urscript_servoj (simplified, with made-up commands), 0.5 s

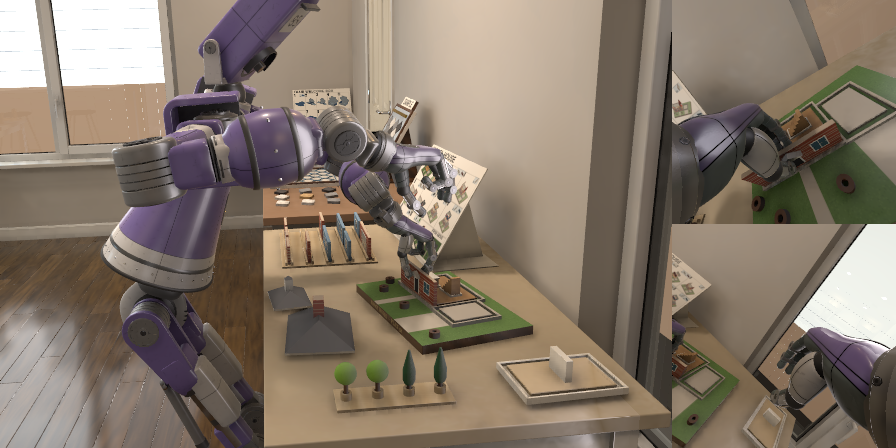R joints 114 110 -83 118 110 -38 -19, 420 -409 316, 40 14 -91, 85 31 42, 34, tips 15 22 124, 24 71 126, 6 71 126, -10 40 66. L joints 91 5 -93 96 31 -99 103, 468 -86 75, 2 2 -100, -97 -23 -2, 22, tips 15 -28 124, 24 -65 126, 7 -65 126, -10 -41 65. Torso joints 465. Base. Camera 145 -1501 592, 10 96 -27, 99 -11 -2
right: servoj([1.9965, 1.9266, -1.4572, 2.0661, 1.9272, -0.6587, -0.3320])
right: rq_move(164)
right: set_thumb([0.015, 0.022, 0.124])
right: set_index([0.024, 0.071, 0.126])
right: set_middle([0.006, 0.071, 0.126])
right: set_ring([-0.010, 0.040, 0.066])
left: servoj([1.5796, 0.0820, -1.6236, 1.6783, 0.5477, -1.7211, 1.8061])
left: rq_move(197)
left: set_thumb([0.015, -0.028, 0.124])
left: set_index([0.024, -0.065, 0.126])
left: set_middle([0.007, -0.065, 0.126])
left: set_ring([-0.010, -0.041, 0.065])
set_torso([0.465])
set_base([0.000, 0.000, 0.0000])

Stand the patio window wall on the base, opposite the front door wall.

right: rq_move(165)
right: set_index([0.024, 0.072, 0.126])
right: set_ring([-0.010, 0.040, 0.065])
left: servoj([1.6323, 0.0838, -1.5474, 1.7313, 0.6044, -1.8033, 1.7716])
left: rq_move(196)
left: set_thumb([0.015, -0.029, 0.124])
left: set_middle([0.007, -0.065, 0.125])
left: set_ring([-0.010, -0.041, 0.066])
